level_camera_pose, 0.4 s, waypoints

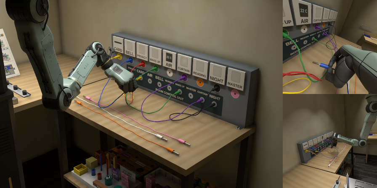R -64 733 1744, 19 94 27, 81 0 -59, 0, tips 22 45 129, 26 63 130, 8 54 76, -13 52 67. Camera 1620, 0 39 92, 100 0 0
R484683686519594527581500441000t500500500i500500500m500500500r500500500

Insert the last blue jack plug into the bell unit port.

R497688697526595520561500421001t501510495i501491495
